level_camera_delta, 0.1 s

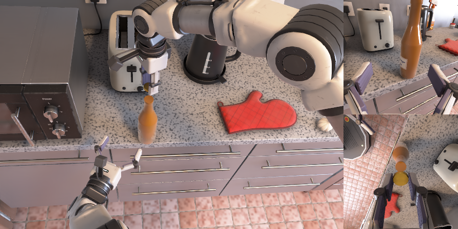R 0 607 496, 0 100 0, -52 0 85, 28. L -68 782 404, 35 8 93, 94 0 -35, 96. Camera 903, 8 83 55, 100 -10 0

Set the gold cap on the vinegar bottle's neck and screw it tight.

R500511500500500500472 L500500500
